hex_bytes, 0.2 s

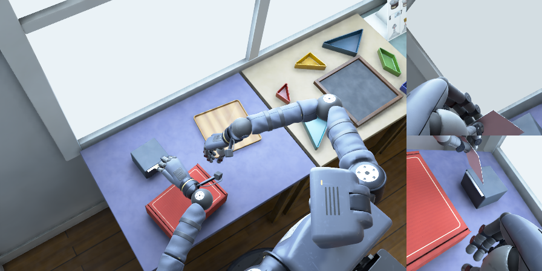R 87 1455 709, 10 97 -21, -94 16 29, 12, tips 15 33 125, 21 61 125, 4 58 125, -13 59 122, -27 60 109. L -90 1392 660, -42 75 51, 50 66 -56, 0, tips 15 -42 123, 21 -53 125, 4 -54 124, -12 -50 121, -27 -52 109. Base. Camera 1603, 2 87 49, 100 -3 0

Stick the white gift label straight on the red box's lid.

8A3870805800800800F378018268008007D48018008008008008008008008008007E59AC6BB8C77F9775FFF800800800800800800800800800800800800800800800800800800
